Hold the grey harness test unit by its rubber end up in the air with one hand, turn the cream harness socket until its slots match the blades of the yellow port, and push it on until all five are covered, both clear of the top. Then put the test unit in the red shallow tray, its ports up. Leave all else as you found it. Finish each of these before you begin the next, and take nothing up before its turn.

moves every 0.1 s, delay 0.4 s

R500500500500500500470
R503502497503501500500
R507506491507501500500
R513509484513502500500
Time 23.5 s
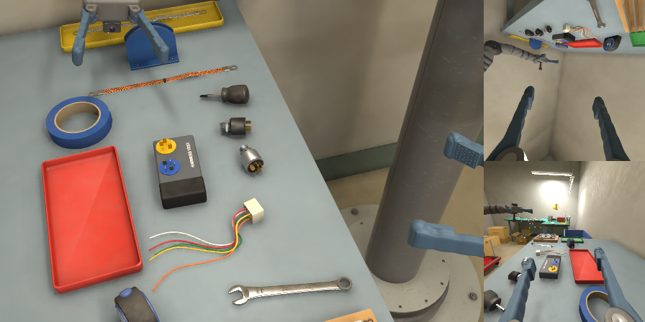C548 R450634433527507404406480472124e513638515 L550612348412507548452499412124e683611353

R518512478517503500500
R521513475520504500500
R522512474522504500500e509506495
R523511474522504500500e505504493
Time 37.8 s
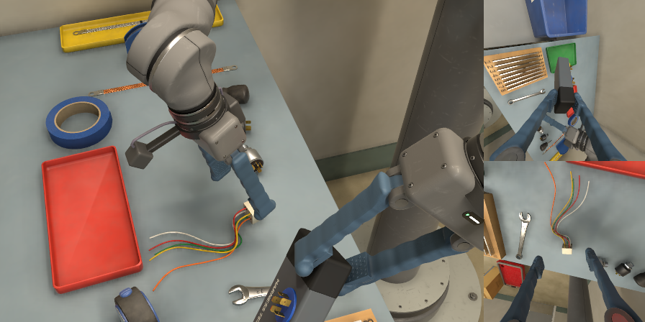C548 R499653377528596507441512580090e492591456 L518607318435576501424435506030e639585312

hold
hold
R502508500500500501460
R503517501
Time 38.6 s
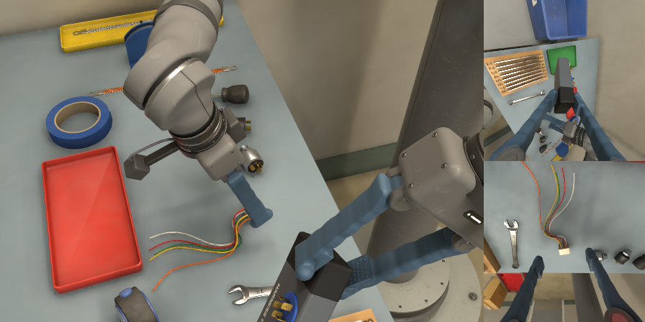C548 R500655378529594517450500586090e496588449 L518606317436577499423436506030e638585312

R503515501
R502510501
R501505500
hold
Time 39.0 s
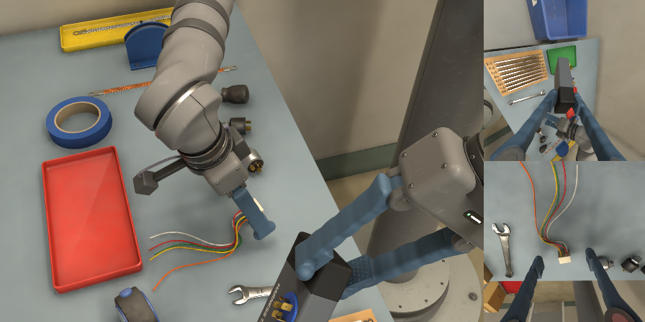C548 R501664378529594517450500586090e498593449 L518606317436577499423436506030e638585312

hold
hold
hold
hold
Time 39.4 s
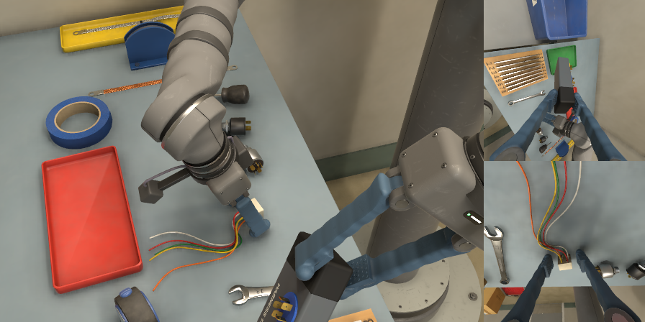C548 R502668379528594517450500586050e499595449 L518606317436577499423436506030e638585312

R500500500500500500463
hold
hold
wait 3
R500496500
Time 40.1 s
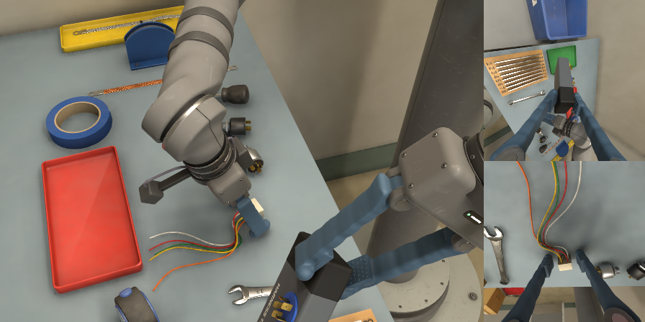C548 R502669379528594517450500586041e499595449 L518606317436577499423436506030e638585312

R500490500
R499479499499500501500
R498468498496502502500
R494456494492504503500
R488447490488507504500e478489524
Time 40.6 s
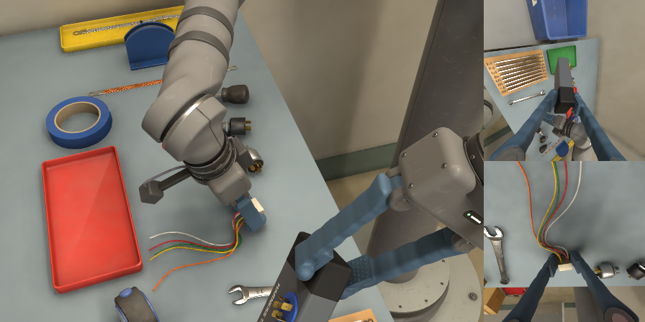C548 R502668379528594517450500586027e499595449 L518606317436577499423436506030e638585312

R481441483485508505500
R475440477484509506500e482479516
R470443471483509507500e486476509 L494498505
R466447467483509507500 L483495515
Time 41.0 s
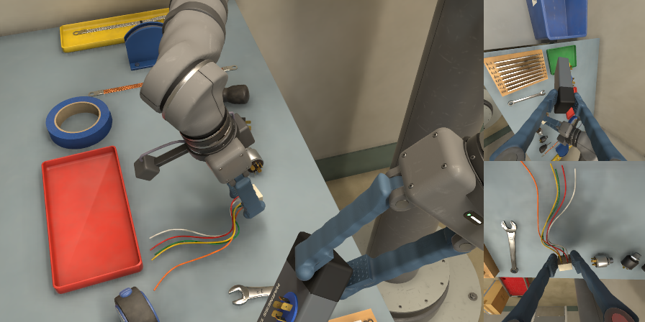C548 R501657378526596510452504588027e495592453 L518606317436577500424436506030e638585312

R463451465483509507500 L472493527
R460454463483509507500 L464491535
R459456460483509508500 L461489538
R458459458483509508500 L460488538
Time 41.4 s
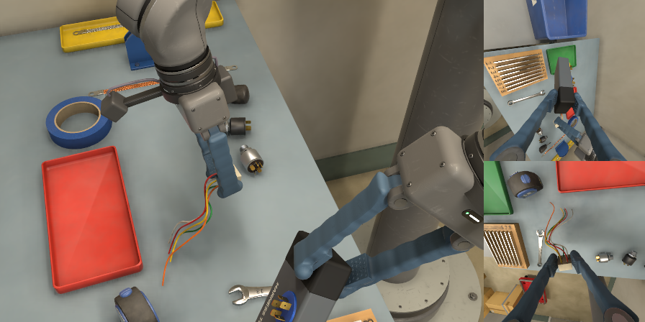C548 R492637369519598489460517590027e488586459 L517606318436577499424436506030e638585312

R457461456482510508500e504484488 L459488538
R458464455482510508500 L460489538
R462468456483509508500 L462489536500501500500e446501511
R471476458485508507500 L467491532
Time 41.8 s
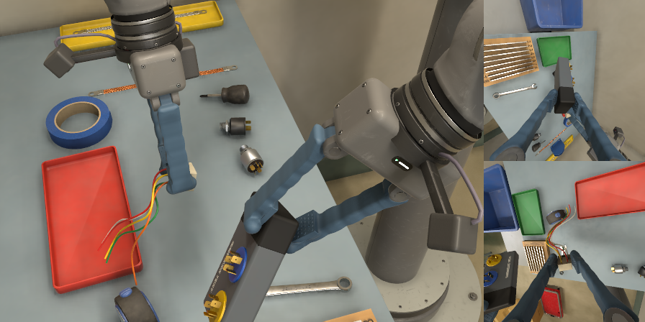C548 R479621356509595469468532589027e488579457 L505603329436577499423436506030e622589312

R483485466488506506500e509496487 L474493525
R496495478491505504500e502503497 L483495517
R504501490e497506505 L490497510
hold
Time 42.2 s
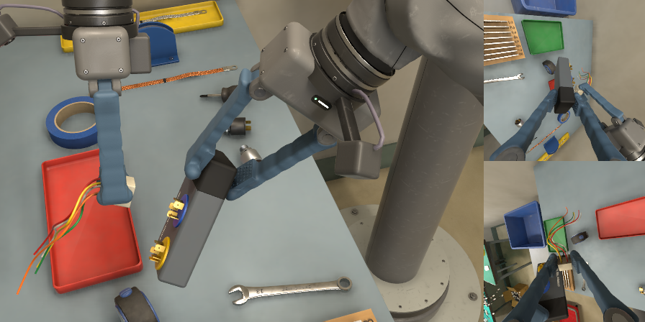C548 R465609341497587451474547585027e490573451 L491600341436577499423436506030e603589314

L498499502
hold
hold
hold
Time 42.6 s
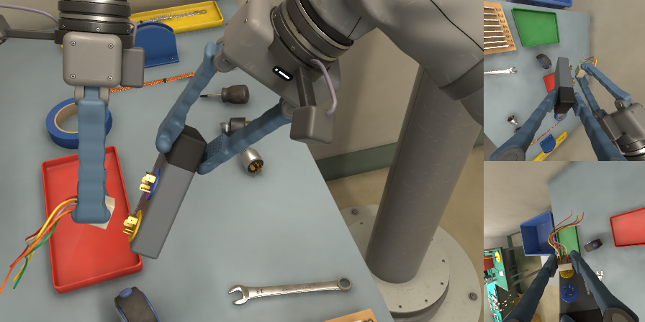C548 R463606334491582443476554581027e492572449 L485598347436577500423436506030e593589316

R500500499500500501500
hold
hold
R501500500
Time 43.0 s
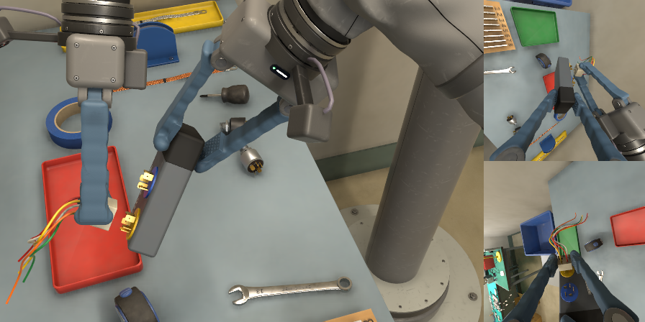C548 R464607334491582443476554581027e492573449 L485598347436577500423436506030e592589317

R502502500500501501500
R504504500
R505505500500501501500
R505504499
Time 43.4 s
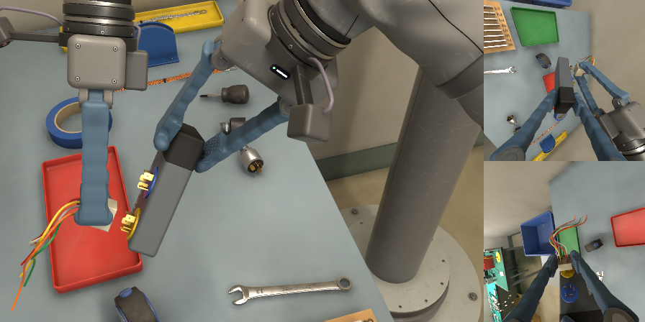C548 R464607334490582443476554581027e492573449 L485598347436577500423436506030e592589317

hold
R503502500
R503502500 L500499500
R504502500
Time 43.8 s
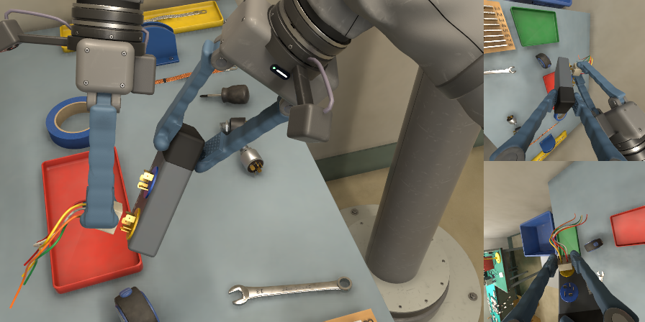C548 R465608334489582443476553581027e492574450 L485598347436577500423436506030e592589317

R504502499 L498498500500500501500
R505503499500500499500 L497497501499501502500
R505503500499502497500 L496497501499502503500
R506504500497504495500 L496496501
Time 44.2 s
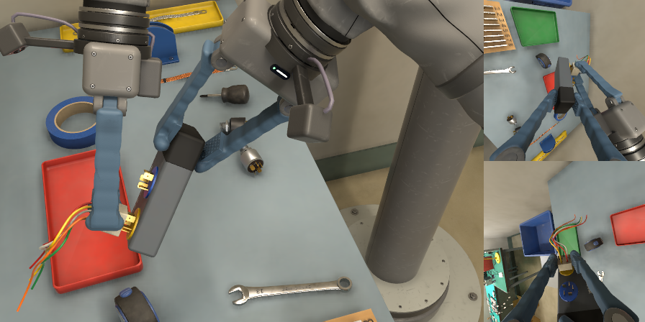C548 R466609334489581443476553581027e492575450 L485598347436577500423436506030e592589317

R506503500497504495500 L496496500499502504500
R505502499499502497500 L496496500
R505502498503495503500
R506502498506489507500
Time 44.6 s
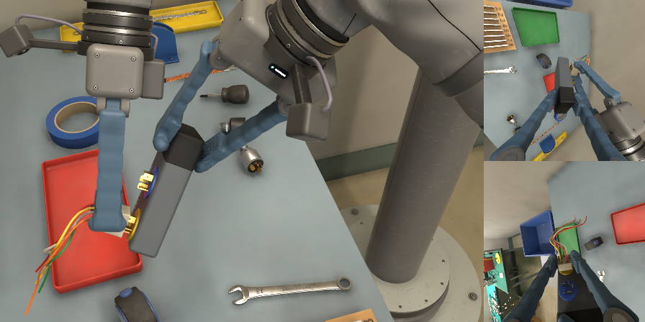C548 R467609334489581443478554581027e492576450 L485598347437578500423437506030e592588317

R506502498506490507500
hold
R505502500499503496500
R505503501495509491500
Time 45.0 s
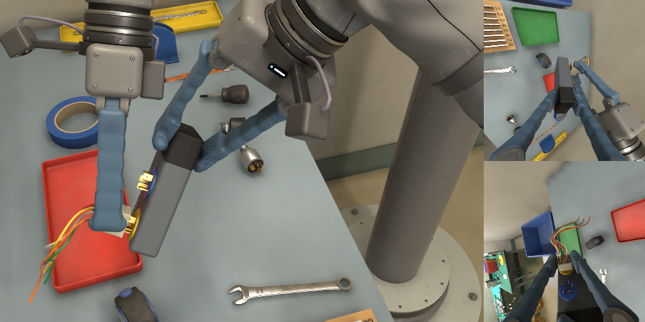C548 R467609334489581442479555581027e491577451 L485598347437577500423437505030e592588317

R505503501494509491500
R505503500497504495500
R505501498502496502500
R506501497506490507500
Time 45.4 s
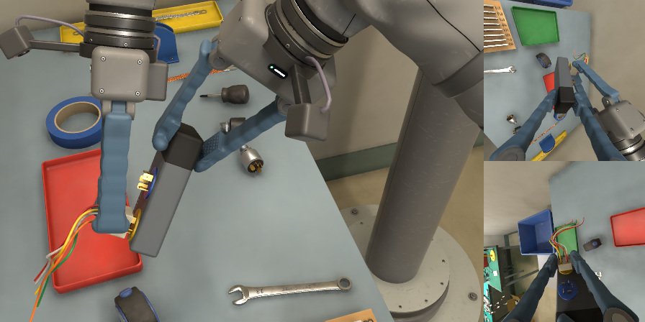C548 R467609334488582444474552581027e492574449 L485598347437577500423437506030e592588317

R506501498506490507500
R505502499504494503500
R505503500499502496500
R505503500495508491500
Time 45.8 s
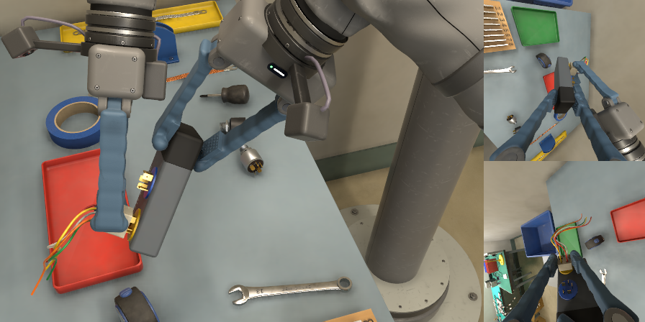C548 R467609334489581442479555581027e491577451 L485598348437577500423437505030e592588317

R505503500495509491500
R505502500497504494500
R505501498502496501500
R506501498506490506500
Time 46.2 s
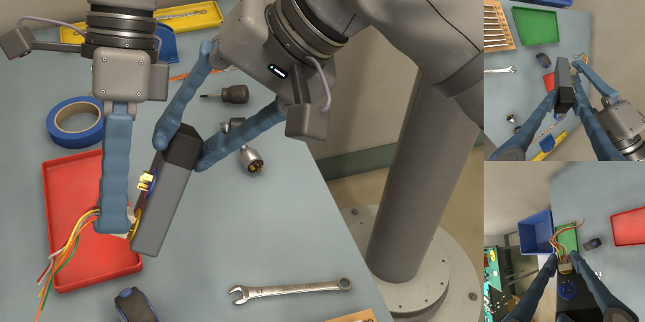C548 R467610334488582444474552581027e492574449 L485598348437578500423437506030e592588317

R506501498506490507500
R505502499504494503500
R505503500499502496500
R505503500495508491500
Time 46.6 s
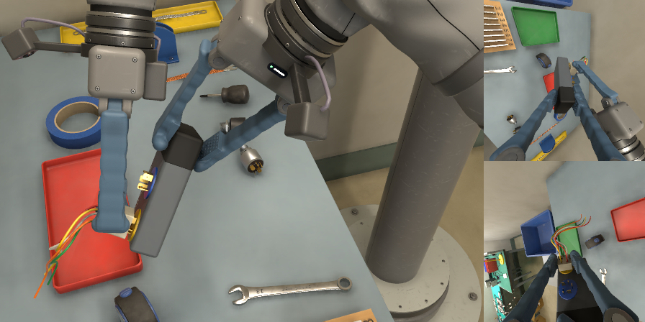C548 R468610334490581442479555581027e491577451 L485598347437577500423437505030e592588317

R505503500495509491500 L496496500
R505502500497504494500
R505502498502496501500
R506501497506490506500
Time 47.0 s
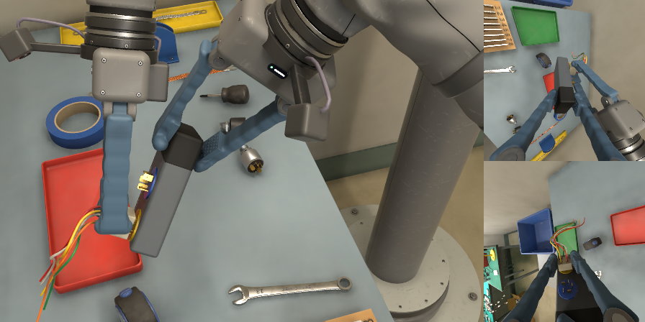C548 R468610334489582444474552582027e492574449 L485598347437578500423437506030e592588317

R506501497506489507500
R505502498504494504500
R505503500499502496500
R505503500495509491500
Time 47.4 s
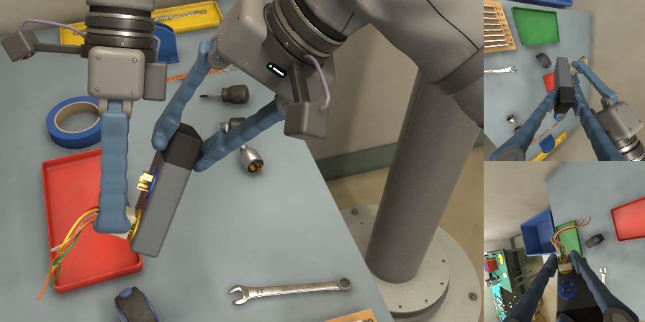C548 R468610334490581442479555581027e491577451 L484598348437578499422437505030e591588317

R505503500495509491500
R505502500497504495500
R505502498502496501500 L496496500499502505500
R506502498506490506500
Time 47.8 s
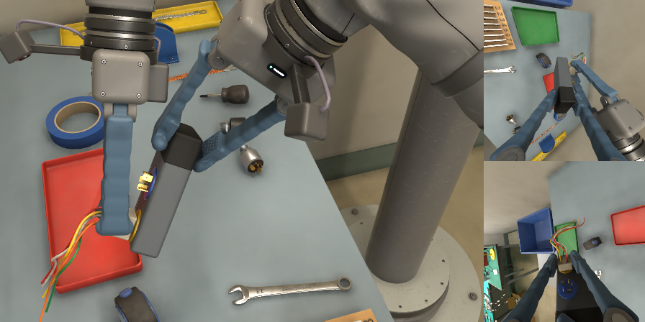C548 R468610333490583444474552581027e492574449 L484598347437578500423437506030e592588317

R506502498506490506500
R506502498503494503500
R505502499499501497500
R505503500496506493500
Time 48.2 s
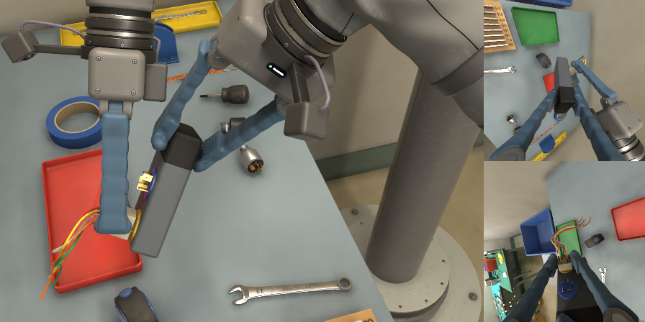C548 R468610333491581443479555581027e491576451 L484598347437577500423437505030e591588317

R505502500496506493500
hold
R505502498501498500500
R505502498503495503500
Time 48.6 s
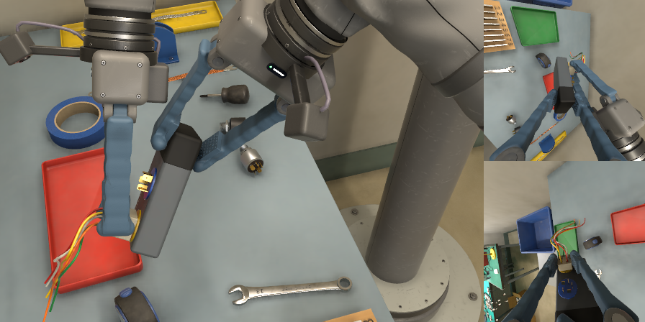C548 R468610333491583445474552581027e492574449 L484598347437577500423437506030e592588317

R505502498503494503500
R505502499502496501500
R505502500500500498500
R505502500498503496500
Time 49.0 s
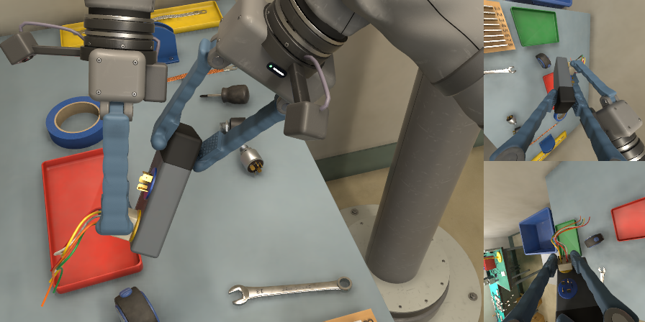C548 R468610333492582443478554581027e492576450 L484598347436577499423437506030e591588317

hold
hold
R505502498501498500500
R505501498502496502500
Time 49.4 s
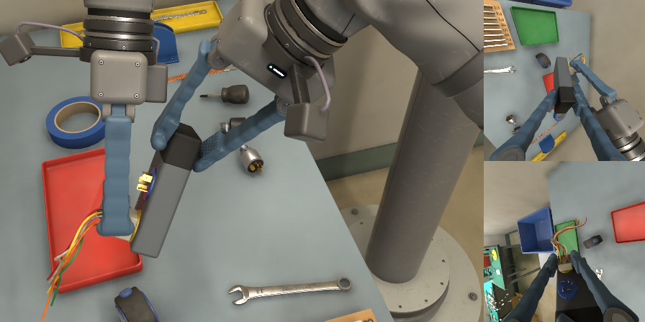C548 R468610333491583444475552581027e492574449 L484598347437577500423437506030e592588317

hold
R505502499
R505502499500499499500
R505502499499500498500
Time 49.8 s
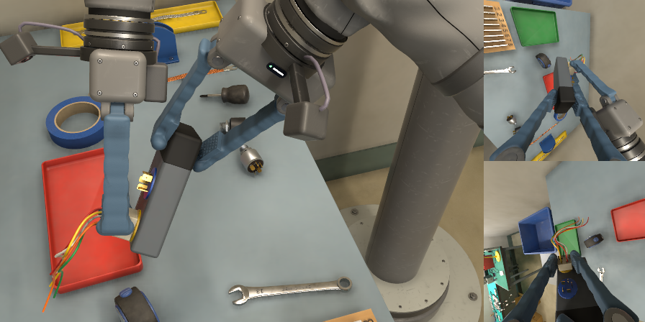C548 R468610333492582444477554581027e492575450 L484598347437577500423437506030e591588317

R506502499
R505502499
R503500499499501500500 L499498500499501503500
R501498500499502501500e500505501 L501499499500500501500
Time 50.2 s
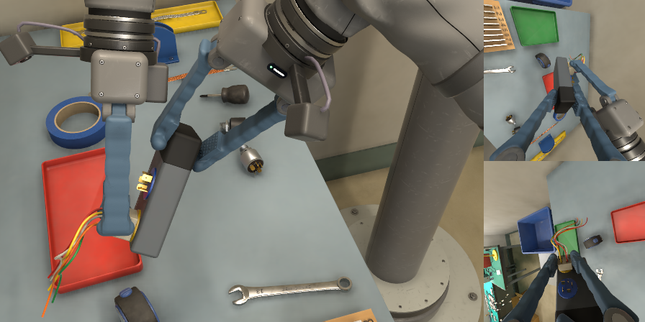C548 R468610333491582444475552581027e492574449 L484598347436577500423436505030e592588317

R499498500499502502500 L502500500
R498498501 L503501500501499500500e503496498
hold
L502501500
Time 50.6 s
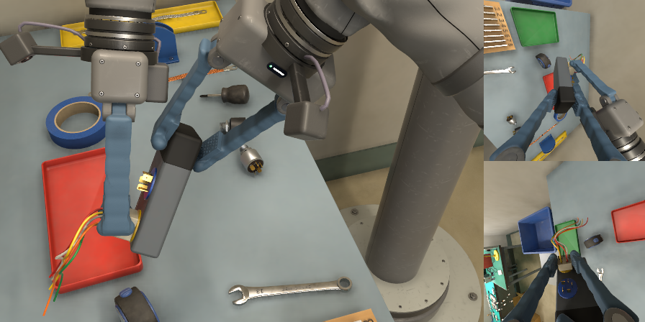C548 R468610333491582443476553581027e492575450 L484598347437577499423437506030e592588317

R499499500 L501500500500500500500
R500500500 L500500500e501495498
Le501494498
hold
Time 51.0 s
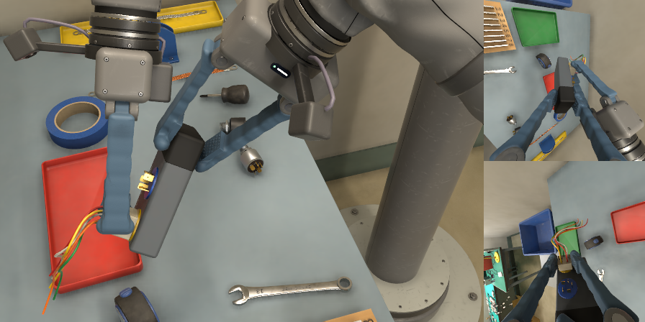C548 R468610333489582443476553581027e492576450 L485598347436577499423436506030e593587316

hold
hold
R500500500500500500540
R500500500500500500540
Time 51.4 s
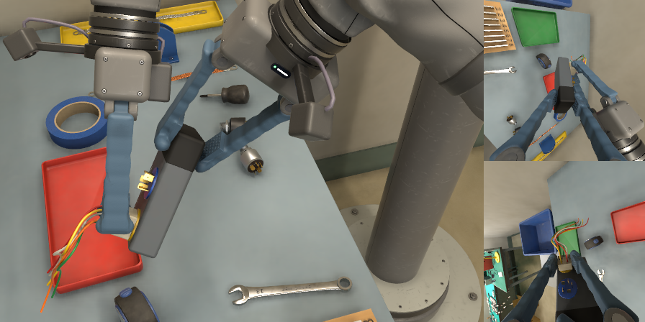C548 R468610334489581443476553581027e492576450 L485598347436577499423437506029e593586316

R500500500500500500540
R500500500500500500540 L500499500
R500500500500500500540
R500500500500500500540
R500500500500500500533
hold
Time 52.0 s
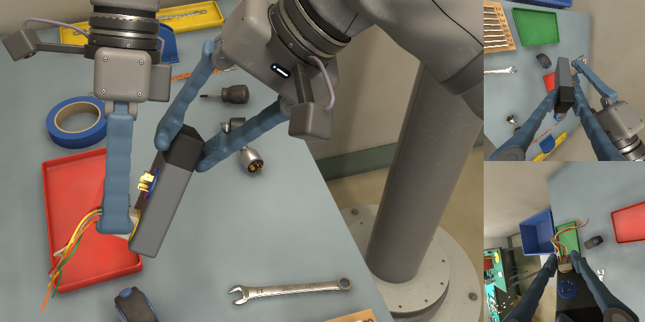C548 R468610333489582443476553581034e492576450 L485598347436577499423437506029e593586315

hold
hold
R501500500 L500500500
R503499503501498499500 L501502499499501503500
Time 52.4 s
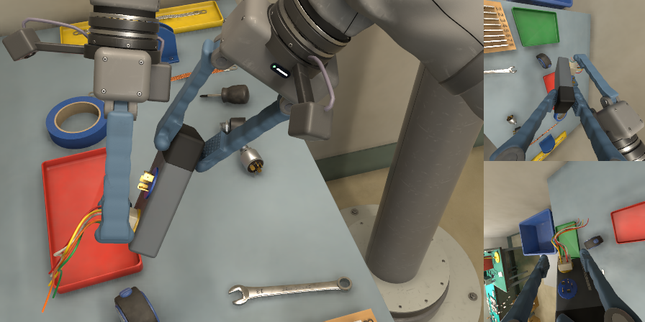C548 R468610333489582443476553581068e492576450 L485598347437577499423437505029e593586315

R506498507501496497500 L502504499498502506500
R511499511502493495500 L504506499498503509500
R516501513503491493500 L505506499497504511500
R520504513504490493500 L506507499497504512500
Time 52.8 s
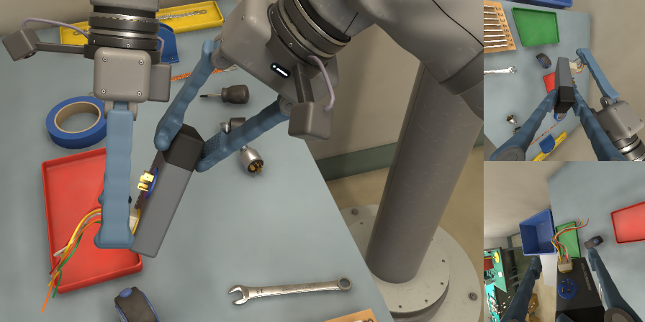C548 R468610333489582443476553581100e492576450 L485598347437577499423437505029e593586315

R521505512504490493500 L506507499497504512500
R518506509504492494500 L506506499497503510500
R513506505503494495500 L504505499498502507500
R508504502
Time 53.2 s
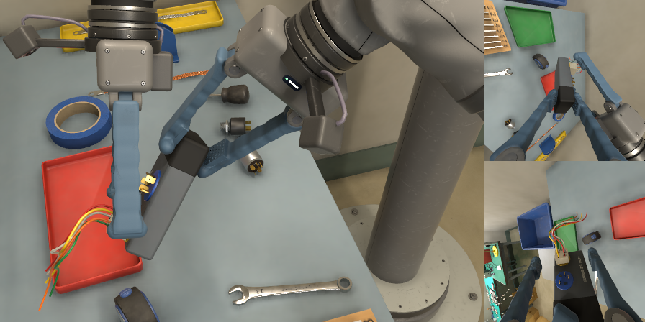C548 R471610337496583444473553581100e490576452 L486600347430572500429431509029e599590315

hold
hold
L501499500499500501500
hold
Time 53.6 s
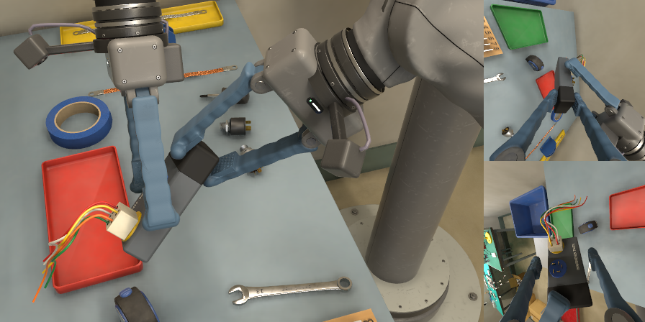C548 R478611340508585448469551580100e490576453 L488602347422563500438423515029e608596315

R500500500
R500500500500500500460
R500500500500500500460
R500500500500500500460
